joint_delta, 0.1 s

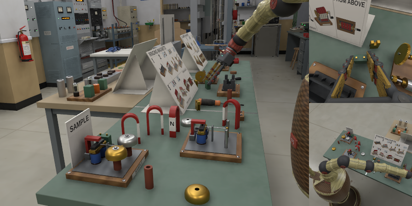R joints 70 61 39 19 42 67 72, 460 -695 46, 58 20 -79, 32 -95 -1, 39. Torso joints 320. Base. Camera 444 798 400, 21 -93 -31, -98 -20 -5

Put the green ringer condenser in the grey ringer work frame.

R499475503511494510499491 B500500500
